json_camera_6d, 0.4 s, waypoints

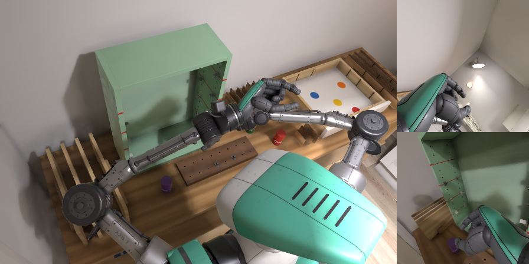R 6 40 1073, -58 80 11, -78 -59 22, 10, tips 15 29 125, 15 65 126, 7 44 74, -10 40 66, -21 39 60. L 229 -81 761, 98 15 -13, -19 93 -31, 9, tips 15 -30 124, 15 -65 125, 7 -43 74, -10 -40 66, -22 -39 59. Base. Camera 1126, 10 -57 -81
{"right": {"position": [0.006, 0.040, 1.073], "rotation": [-0.239, -0.043, -0.970, -0.776, -0.592, 0.217], "gripper": 0.010, "thumb": [0.015, 0.029, 0.125], "index": [0.015, 0.065, 0.126], "middle": [0.007, 0.044, 0.074], "ring": [-0.010, 0.040, 0.066], "little": [-0.021, 0.039, 0.060]}, "left": {"position": [0.229, -0.081, 0.761], "rotation": [-0.070, -0.331, -0.941, -0.186, 0.931, -0.313], "gripper": 0.009, "thumb": [0.015, -0.030, 0.124], "index": [0.015, -0.065, 0.125], "middle": [0.007, -0.043, 0.074], "ring": [-0.010, -0.040, 0.066], "little": [-0.022, -0.039, 0.059]}, "base": [0.000, 0.000, 0.000]}

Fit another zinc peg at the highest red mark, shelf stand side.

{"right": {"position": [0.098, 0.053, 1.138], "rotation": [-0.099, 0.259, -0.961, -0.951, -0.309, 0.014], "gripper": 0.011, "thumb": [0.015, 0.029, 0.125], "index": [0.015, 0.065, 0.126], "middle": [0.007, 0.044, 0.074], "ring": [-0.010, 0.040, 0.065], "little": [-0.021, 0.039, 0.060]}, "left": {"position": [0.229, -0.081, 0.762], "rotation": [-0.070, -0.331, -0.941, -0.186, 0.931, -0.314], "gripper": 0.010, "thumb": [0.015, -0.029, 0.124], "index": [0.015, -0.064, 0.125], "middle": [0.007, -0.043, 0.074], "ring": [-0.010, -0.041, 0.065], "little": [-0.021, -0.039, 0.059]}, "base": [0.000, 0.000, 0.000]}
